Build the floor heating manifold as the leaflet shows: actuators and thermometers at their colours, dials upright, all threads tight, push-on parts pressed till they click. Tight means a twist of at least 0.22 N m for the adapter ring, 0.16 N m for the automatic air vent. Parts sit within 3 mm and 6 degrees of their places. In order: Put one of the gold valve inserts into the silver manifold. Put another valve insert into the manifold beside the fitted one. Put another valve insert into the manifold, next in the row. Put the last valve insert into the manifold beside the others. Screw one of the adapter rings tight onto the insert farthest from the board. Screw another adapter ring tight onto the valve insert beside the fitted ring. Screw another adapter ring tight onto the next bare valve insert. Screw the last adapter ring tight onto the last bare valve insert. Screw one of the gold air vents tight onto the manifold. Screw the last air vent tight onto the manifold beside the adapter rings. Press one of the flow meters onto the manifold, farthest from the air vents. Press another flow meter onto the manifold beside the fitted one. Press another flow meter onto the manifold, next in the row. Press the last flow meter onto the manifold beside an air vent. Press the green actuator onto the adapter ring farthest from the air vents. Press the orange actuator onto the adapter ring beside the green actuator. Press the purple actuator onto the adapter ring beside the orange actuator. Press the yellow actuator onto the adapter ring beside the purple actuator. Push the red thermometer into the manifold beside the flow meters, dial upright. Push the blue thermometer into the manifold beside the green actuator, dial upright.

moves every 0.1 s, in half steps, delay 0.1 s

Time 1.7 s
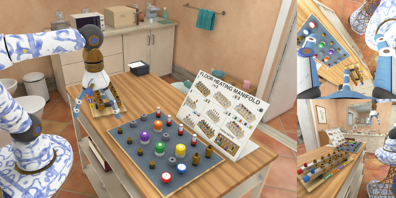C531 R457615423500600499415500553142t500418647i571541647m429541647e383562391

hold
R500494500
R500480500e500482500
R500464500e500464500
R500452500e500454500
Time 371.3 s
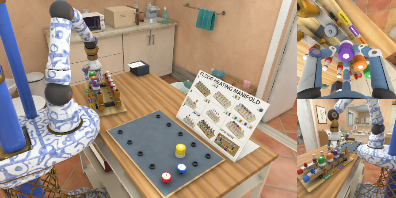C531 R421665569501600500438500578037t500473646i522512646m476514646e409551507

hold
R500502500t500518493i479488490m521486490
R500508500m521486489
R500514500
R501516502i478488489
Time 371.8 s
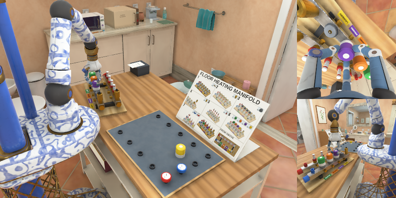C531 R421666569501600500438500578037t500473646i522512646m476514646e409551507

R503522501
R503526501
R503526501i477488489m521488491
R503528501
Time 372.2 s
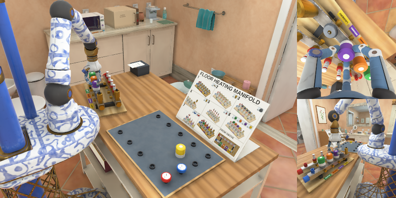C531 R421667569501600501438500578037t500473646i522512645m476514645e409551508

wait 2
R503518501
R503508501
R503500501
R503494501
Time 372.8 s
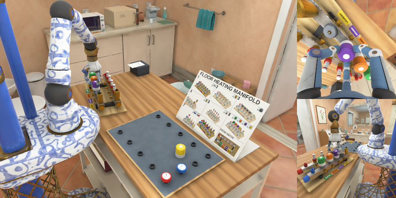C531 R421667569501600501438500578037t500473646i522512645m476514645e409551508

R503494501
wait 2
Rt500509497i488493495m511493496
Rt500500499i499500500m501500500
Rt500499500i501500500m499500500
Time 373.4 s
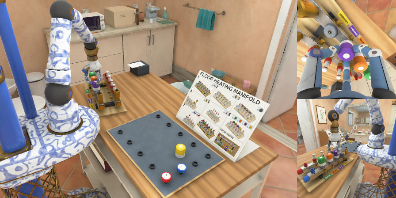C531 R421666569501600500438500578038t500473646i523513646m476514646e409551507

Rt500499500i501501500m499501500
Rt500498500i501501500m498501500
Rt500498500i501501500m498501500
Rt500494500i505504499m495502500
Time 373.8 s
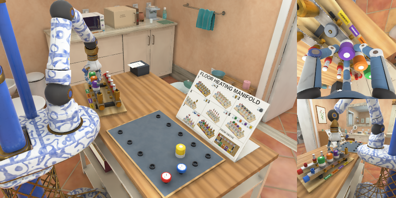C531 R421666569501600500438500578044t500470646i526514647m474516646e409551507

Ri506504499
Ri504503499
Ri502501500
hold
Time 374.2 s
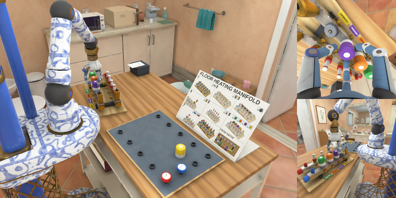C531 R421666569501600500438500578055t500465646i531518646m470517646e409551507

Rm499500500
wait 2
R499474498
R503448497500504500500t500498500i501501500m499501500
R517440483500510500500
R531448469498514501500m499501500
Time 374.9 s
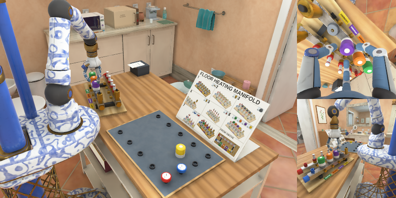C531 R421659569501600501440500580056t500464647i531518646m469518646e409550504

R550462451498518501500
R564476438500522500500
R573492428500526500500
R576502424500526500500
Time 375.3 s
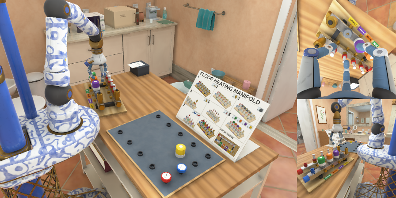C531 R432652557501600501452500588058t500463647i532519646m468518646e409546493

R578510424498526501500
R578514424497526499500
R579516426497526499500
R577516426499526498500
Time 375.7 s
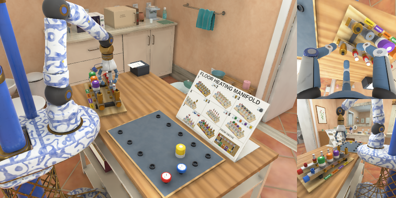C531 R449654541500600501470500595058t500463647i532519646m468518646e411544485

R576516424499526498500
R576516424499524498500
R578516424498524501500
R579516426498526501500
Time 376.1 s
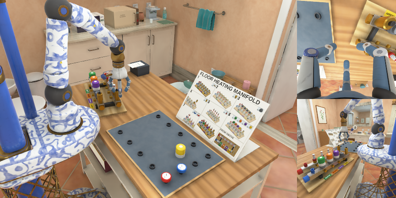C531 R465657524500600501488499599058t500463647i532519646m468518646e414544483

R577516426499526498500
R576516424499526498500
R576516424499526498500e537512520
R579516426499526498500
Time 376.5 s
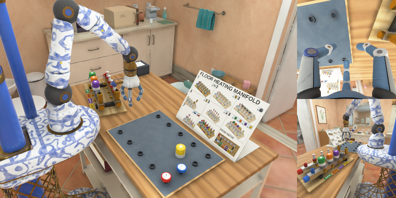C531 R481661507499600501507499600058t500463647i532519646m468518646e421545485

R579516426499524498500
R578518424499526498500
R578518424497526499500
R576516424497526499500
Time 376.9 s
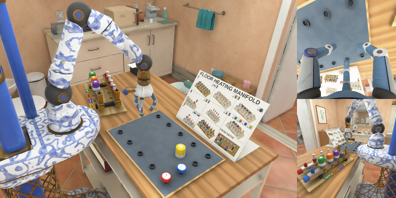C531 R497664491500600501526499597058t500463647i532519646m468518646e432549488

R577516426499526498500
R578516424501526497500
R576516424500524500500
R577516426500526500500
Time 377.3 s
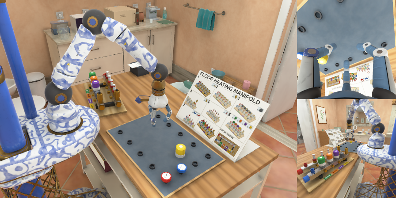C531 R513668474500600500544500590058t500463647i532519646m468518646e447556488

R577518426499526498500e567550486
R576520424499526498500e565554480
R572522430499520498500e561554475
R564526438501516497500e555552471
